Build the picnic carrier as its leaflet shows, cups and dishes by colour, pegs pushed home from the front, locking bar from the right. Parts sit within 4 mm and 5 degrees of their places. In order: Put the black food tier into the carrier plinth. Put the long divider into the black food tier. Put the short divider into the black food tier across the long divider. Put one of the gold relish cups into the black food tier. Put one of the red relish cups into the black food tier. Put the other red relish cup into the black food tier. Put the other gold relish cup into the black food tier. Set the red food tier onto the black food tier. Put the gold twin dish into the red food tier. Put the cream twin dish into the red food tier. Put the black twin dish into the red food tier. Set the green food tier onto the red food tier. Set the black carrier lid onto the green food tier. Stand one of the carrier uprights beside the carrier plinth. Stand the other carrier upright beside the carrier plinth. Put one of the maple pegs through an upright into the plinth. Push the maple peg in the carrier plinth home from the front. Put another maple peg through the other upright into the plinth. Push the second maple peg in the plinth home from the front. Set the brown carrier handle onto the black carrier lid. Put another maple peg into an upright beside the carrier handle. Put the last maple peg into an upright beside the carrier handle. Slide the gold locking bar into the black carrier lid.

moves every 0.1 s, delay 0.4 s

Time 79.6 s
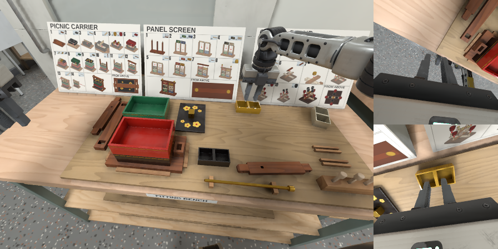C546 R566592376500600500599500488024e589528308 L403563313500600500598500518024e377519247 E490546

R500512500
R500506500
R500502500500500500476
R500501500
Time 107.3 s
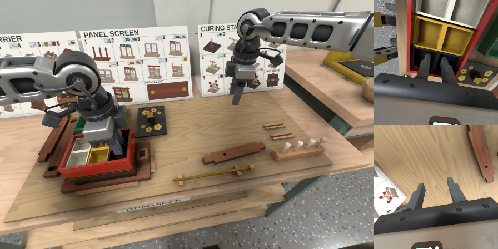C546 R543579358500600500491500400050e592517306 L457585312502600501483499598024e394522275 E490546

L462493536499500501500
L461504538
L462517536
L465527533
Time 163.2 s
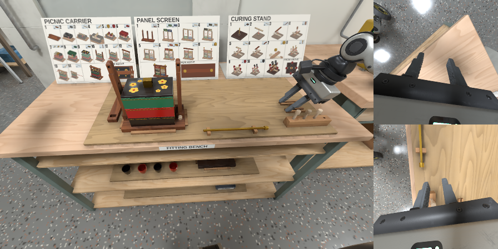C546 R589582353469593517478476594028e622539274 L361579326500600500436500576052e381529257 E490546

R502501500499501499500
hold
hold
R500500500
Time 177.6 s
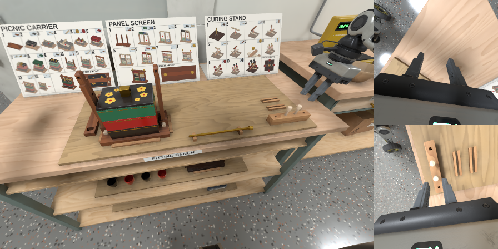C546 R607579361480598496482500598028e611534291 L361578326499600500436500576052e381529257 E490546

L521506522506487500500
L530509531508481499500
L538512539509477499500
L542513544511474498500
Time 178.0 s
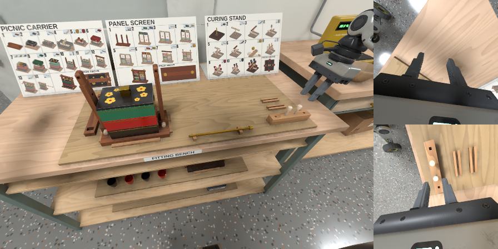C546 R607579361480598496482500598028e611534291 L361579327499600501434499575052e381529257 E490546

L543513545512473498500
L542513544512473497500
L542514545512474495500
L542513544512474494500
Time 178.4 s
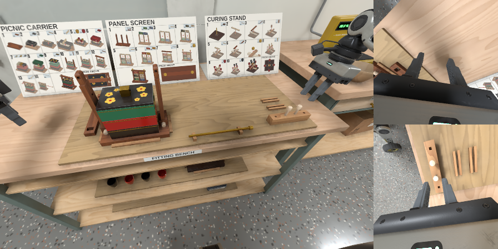C546 R607579361480598496482500598028e611534291 L374583340499599511417493555052e384532262 E490546

L539512540511476494500
L533510535510480495500
L523507525507486496500
L514504515505491498500
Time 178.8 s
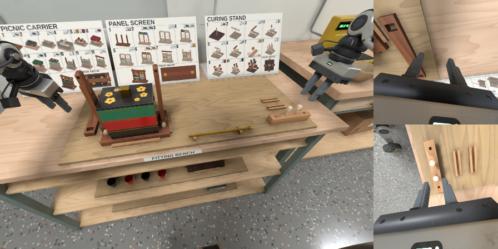C546 R607579361480598496482500598028e611534291 L395589362496595530401492512052e395537275 E490546

L506501507
L502500502501499500500
hold
hold
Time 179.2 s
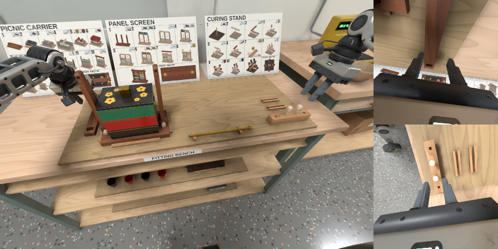C546 R607579361480598496482500598028e611534291 L407593374494592540401499486052e402539281 E490546

L500506500
L500512500
L500519500
L500523500
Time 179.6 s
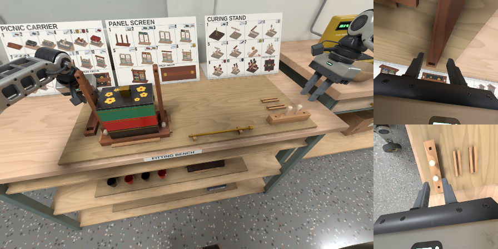C546 R607579361480598496482500598028e611534291 L409593376492591542402500482052e404540282 E490546

L500519500
L500512500
L500506500
L500503500500501500460
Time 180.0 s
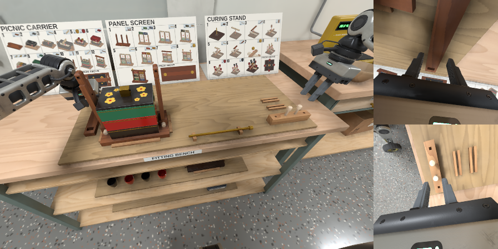C546 R607579361480598496482500598028e611534291 L409599376492591542402500482052e405542282 E490546

L500501500500501500460
L500500500500500500460
hold
L500499500
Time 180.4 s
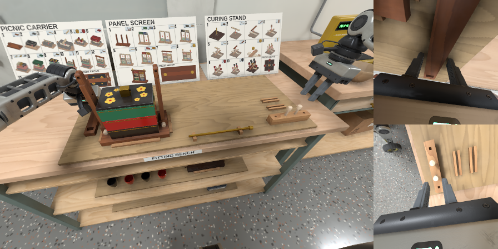C546 R607579361480598496482500598028e611534291 L409604376492591542402500483052e406545282 E490546

L500493500
L500484500
L501470500
L501457499499502500500
L504447498498506500500
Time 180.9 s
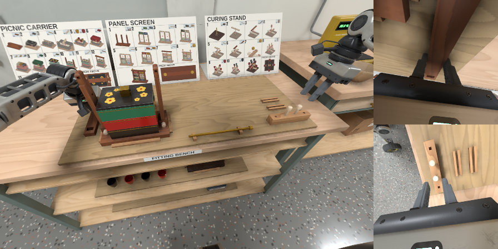C546 R607579361480598496482500598028e611534291 L409604376493591542401500483035e406545282 E490546

L509442496498512500500
L514441494496520501500
L518442492495526501500
L521442491495529501500
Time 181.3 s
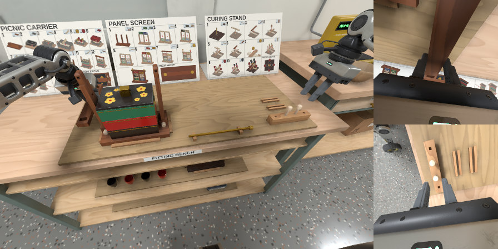C546 R607579361480598496482500598028e611534291 L410586376494591541401499487035e403537282 E490546

L522443490495531500500
L524445489497532500500
L527450487498533499500
L536463482499533498500
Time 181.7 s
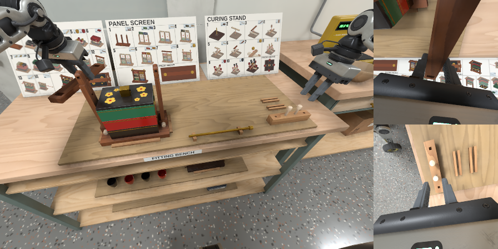C546 R607579361480598496482500598028e611534291 L417560372506594535403498523035e404524283 E490546

L545478478500533498500
L551493475501532497500
L554504474502531495500
L550511475503529495500
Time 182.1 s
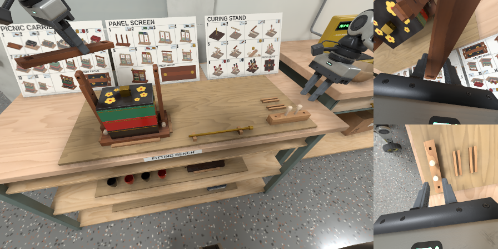C546 R607579361480598496482500598028e611534291 L427540367521594525421501562035e410515286 E490546

L543513479503525495500
L531511485502517496500
L519507491501510498500
L508504496500505499500
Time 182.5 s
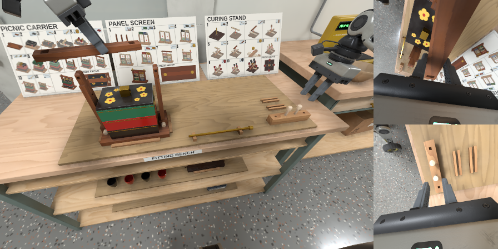C546 R607579361480598496482500598028e611534291 L450538356535593514459501591035e410516286 E490546

hold
hold
hold
L500503500
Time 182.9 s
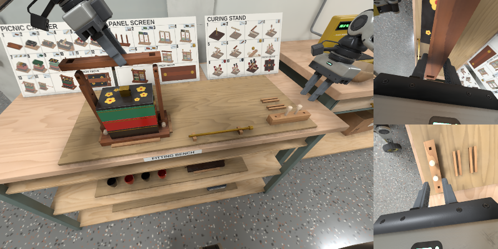C546 R607579361480598496482500598028e611534291 L462542350542591507482500598035e410522287 E490546

L500507500500500501500
L500509500
L500509500
L500513500
L500516500
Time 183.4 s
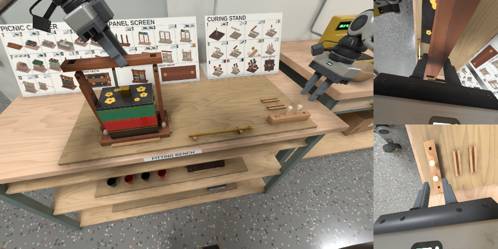C546 R607579361480598496482500598028e611534291 L462543351542591507482500598035e410522287 E490546

L500515500
L500511500
L500507500
L500504500
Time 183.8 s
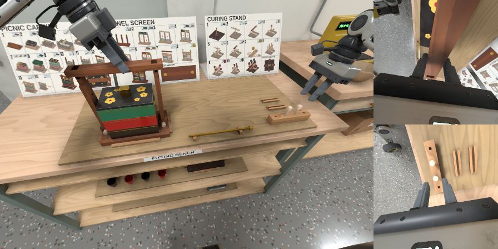C546 R607579361480598496482500598028e611534291 L462548351541591507482500598035e409525287 E490546

L500502500
hold
hold
L500500500500499500517
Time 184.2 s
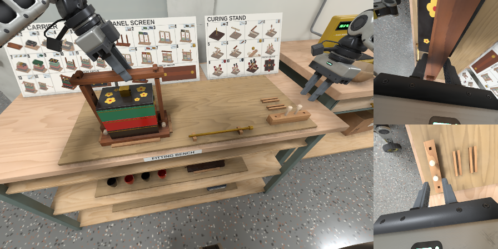C546 R607579361480598496482500598028e611534291 L462553351541591507482500598035e408528286 E490546

hold
L500501500500500500500
hold
L498497500
L496491499
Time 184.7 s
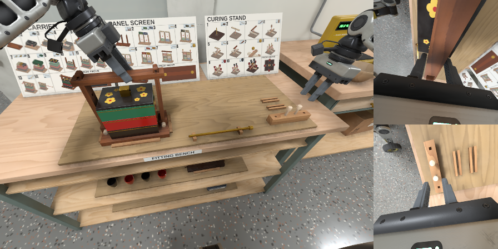C546 R607579361480598496482500598028e611534291 L462553351541591508482500598052e408528286 E490546

L490481498
L482472496500500501500
L469473493500500503500
L454484488499500505500
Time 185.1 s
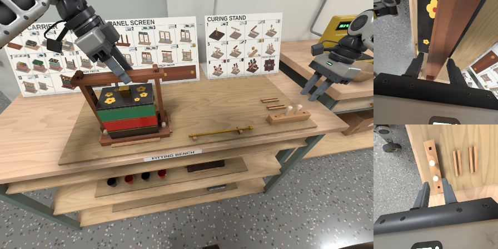C546 R607579361480598496482500598028e611534291 L462553351541591508482500598052e408528286 E490546

L444495485498500506500
L441499484498501507500
L441501484499501508500e477491479
L441501484499500508500e478489477
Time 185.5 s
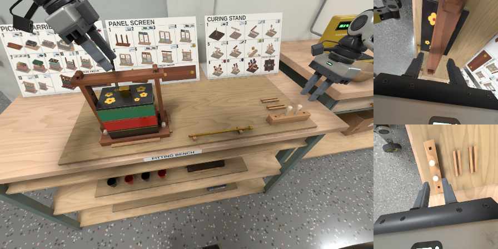C546 R607579361480598496482500598028e611534291 L451542348538592508482499598052e405522284 E490546

L442505484498500508500e481490477
L443514485498500508500e483495480
L448525487498500509500e484504480
L455536488499500509500
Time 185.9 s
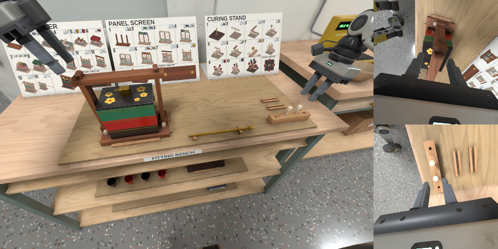C546 R607579361480598496482500598028e611534291 L425542341528596506482499598052e395520275 E490546

L461544490499500508500
L464548491498500508500
L468546492498500507500
L472541493499500507500
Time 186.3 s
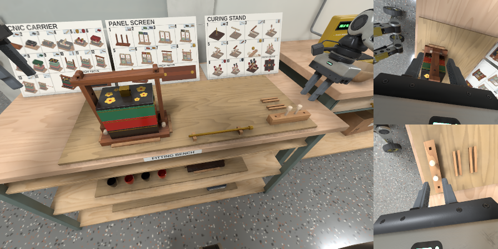C546 R607579361480598496482500598028e611534291 L401550335516599503482500598052e387518266 E490546

L478532494500500506500
L486521497500500503500
L493511498
L497505499500500501500
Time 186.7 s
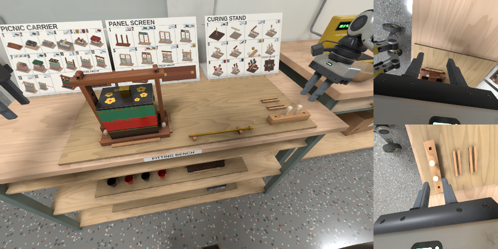C546 R607579361480598496482500598028e611534291 L384572331503600500483500598052e382527259 E490546

hold
hold
R499506500
R499512499500501500500
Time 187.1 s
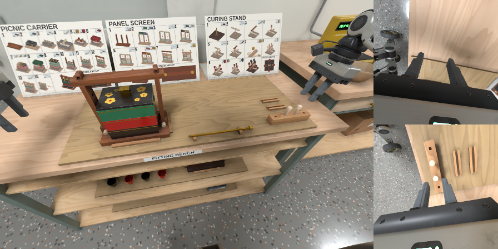C546 R607579361480598496482500598028e611534291 L380579329501600500483500598052e381529257 E490546

R499519499
R498523500
R498520500
R499513500
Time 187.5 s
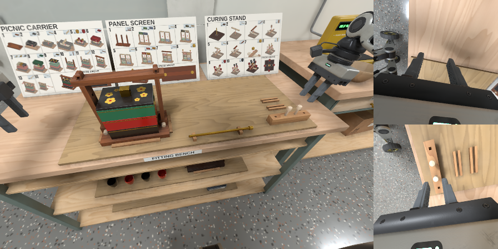C546 R607582360480598496483500599028e611535291 L380579330500600500483500598052e381529257 E490546

R500506500
R500503500500500500472
hold
hold
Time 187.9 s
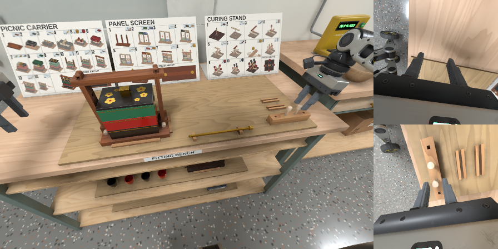C546 R606590360480598497483500599028e611538290 L380579330500600500483500598052e381529257 E490546

hold
R500499500
R500493500
R500484500
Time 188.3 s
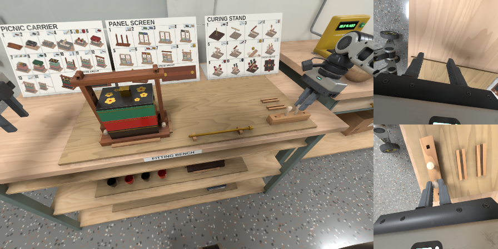C546 R606591360480598497483500599013e611538290 L380579330500600501483499598052e381529257 E490546

R500471500
R498460499
R486454495
R472455490
R457464486
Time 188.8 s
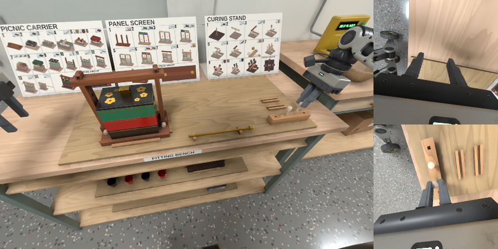C546 R606584360480598497483500599013e611536291 L380579330500600500483500598052e381529257 E490546

R447476482e504496496
R443482481501500501500e504497495
R441484482504500503500e503498496
R440488483510499505500
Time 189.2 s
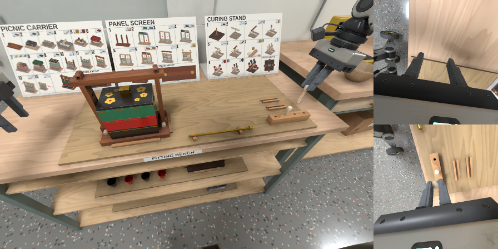C546 R598567358480598497483499599013e612532290 L380579330500600500483500598052e381529257 E490546

R439491484517499506500
R438495486523499508500
R437497487528498510500
R437497487530498510500
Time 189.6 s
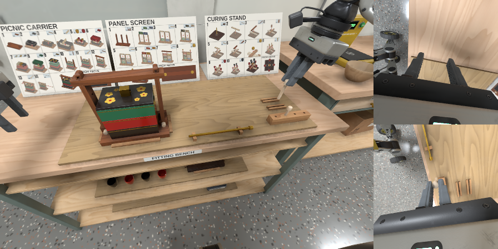C546 R569558349478597505483491598013e614531287 L380579330500600500483500598052e381529257 E490546

R437496487531499509500
R439496487531499508500
R441495486530499507500
R444494486529500506500
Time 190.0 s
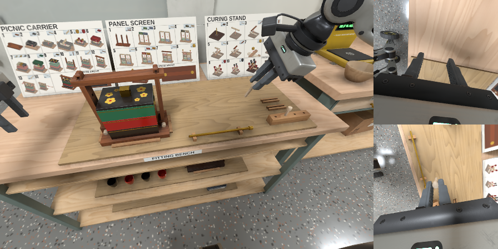C546 R546556344468588536484457589013e617532283 L380579330500600500483500598052e381529257 E490546

R446493487528501505500e457528536
R448492487528502505500e446530535
R449492487529503505500e439529531
R451492487528503504500
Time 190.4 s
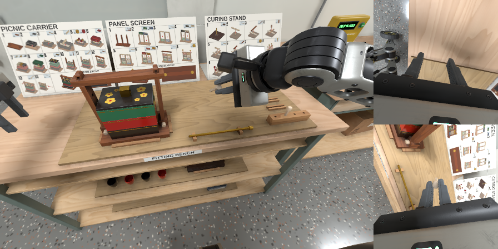C546 R520555338460559570490421560013e613538288 L380579330500600500483500598052e381529257 E490546

R457492489524503503500
R466493494519503503500
R480496504511501502500
R492498510
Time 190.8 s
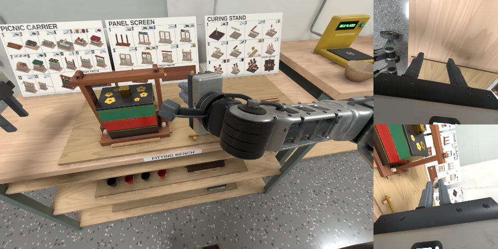C546 R494551331460517590497402518013e583554305 L380578330500600500483499598052e381529257 E490546

R499499508
hold
L500500500
hold
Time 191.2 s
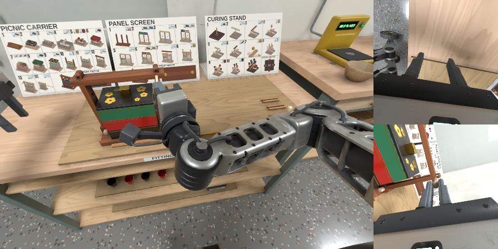C546 R484550331462500593500400500013e572558307 L380578330500600500483499598052e381529257 E490546

R499500501
R499500504
R498499507
R498499508
R499500507499500499500
R499500506
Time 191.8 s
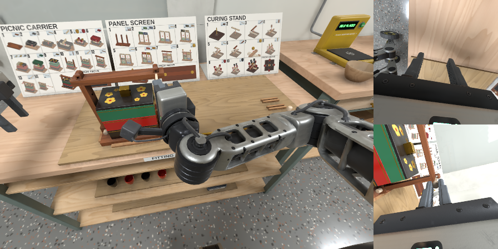C546 R484550332462500592500400500013e572558307 L380578330500600500483500598052e381529257 E490546

R499500505500500500500e500495502
R499500505
R499500506
R499500506
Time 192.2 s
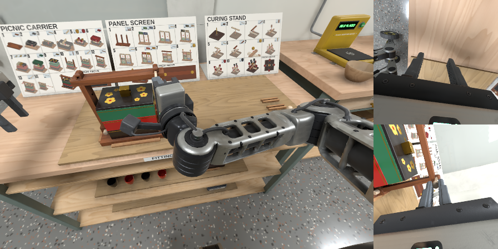C546 R483549336462501592500400501013e572557307 L380578330500600500483500598052e381529257 E490546

R499500505
R500500503
hold
hold
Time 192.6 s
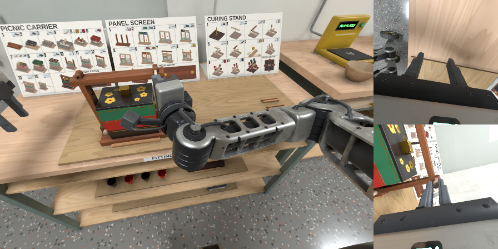C546 R483549338462501592500400501013e573555308 L380578330500600500483500598052e381529257 E490546

R499500503
R499500507
R498499510
R498500511
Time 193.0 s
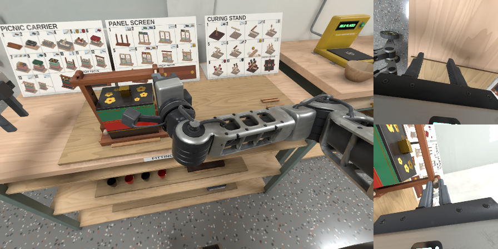C546 R483549339462501592500400501013e573555308 L380578330500600500483499598052e381529257 E490546

R498500511
R499500509
R499500505
R500500502
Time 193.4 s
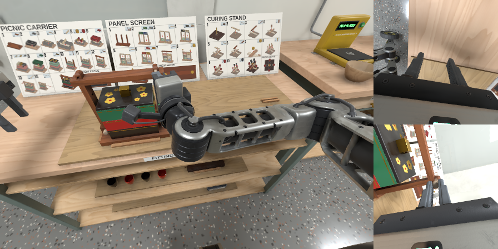C546 R482549343462501592500400501013e573554308 L380578330500600500483499598052e381529257 E490546

hold
hold
R500500500500500500514
hold
